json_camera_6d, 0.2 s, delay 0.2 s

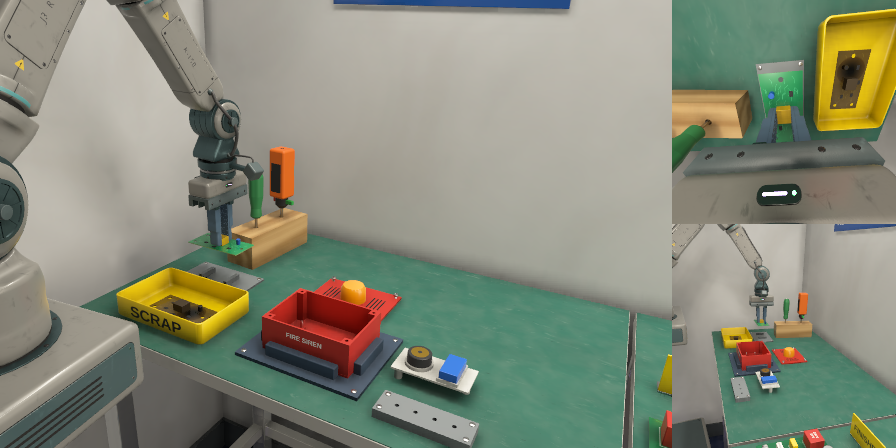R -218 23 1018, -3 93 36, -47 31 -83, 19. Base. Camera 486, 4 -94 -35
{"arm": {"position": [-0.218, 0.023, 1.018], "rotation": [0.880, 0.199, -0.431, -0.474, 0.305, -0.826], "gripper": 0.019}, "base": [0.000, 0.000, 0.000]}

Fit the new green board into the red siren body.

{"arm": {"position": [-0.153, 0.038, 0.945], "rotation": [0.880, 0.200, -0.431, -0.474, 0.303, -0.827], "gripper": 0.000}, "base": [0.000, 0.000, 0.000]}
